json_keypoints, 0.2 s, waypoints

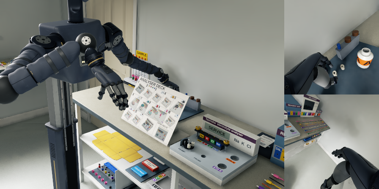R 487 -256 459, 0 0 -100, 100 0 0, 96, tips 15 -12 123, 21 106 124, 4 106 125, -13 107 122, -28 104 102. L 200 779 41, 24 -17 -96, -58 -82 0, 19, tips 15 -23 124, 15 -71 125, 6 -44 74, -10 -40 66, -22 -40 59. Base. Camera 1116 -1002 894, -52 76 -39, 82 57 3
{"right": {"points": [486.6, -256.5, 579.1, 428.5, -256.4, 459.1, 544.5, -256.6, 459.0], "thumb": [15.0, -12.1, 123.0], "index": [21.1, 105.6, 124.2], "middle": [4.0, 106.3, 125.3], "ring": [-12.5, 106.7, 121.6], "little": [-28.1, 104.4, 102.2]}, "left": {"points": [170.4, 798.8, 155.9, 188.5, 762.7, 41.2, 210.9, 794.5, 41.3], "thumb": [15.2, -23.4, 124.5], "index": [15.4, -71.0, 125.1], "middle": [6.5, -43.6, 73.9], "ring": [-9.7, -40.3, 66.1], "little": [-21.5, -39.6, 59.2]}, "base": [0.0, 0.0, 0.000]}

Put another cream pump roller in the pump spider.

{"right": {"points": [486.9, -256.5, 578.9, 428.9, -256.5, 459.0, 544.9, -256.6, 458.9], "thumb": [14.9, -12.0, 123.1]}, "left": {"points": [170.5, 798.8, 145.5, 190.1, 765.1, 30.8, 209.1, 792.0, 30.9], "thumb": [15.2, -27.8, 124.5], "index": [15.4, -67.0, 125.1], "middle": [5.7, -43.8, 73.7], "ring": [-9.8, -40.4, 65.5], "little": [-21.7, -39.7, 58.7]}}
